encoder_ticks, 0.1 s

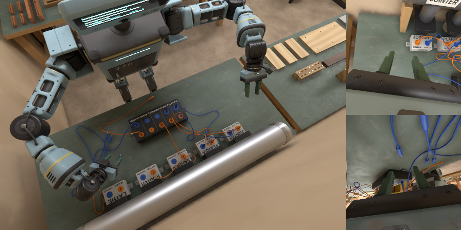R joints 112 46 -103 71 -49 92 -118, 491 -280 75, -49 45 -75, -67 -74 -1, 46. L joints 145 87 -116 111 83 -56 17, 525 463 200, 61 -11 -79, -18 -98 0, 44. Torso joints 422. Base. Camera 725 -94 935, -34 19 -92, 45 89 2
3317,2570,871,2852,1491,3098,705,46,3697,3033,726,3309,2988,1411,2237,44,422,0,0,2048

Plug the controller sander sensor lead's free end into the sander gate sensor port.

3310,2567,871,2847,1488,3094,700,40,3697,3033,726,3309,2988,1411,2237,44,422,0,0,2048
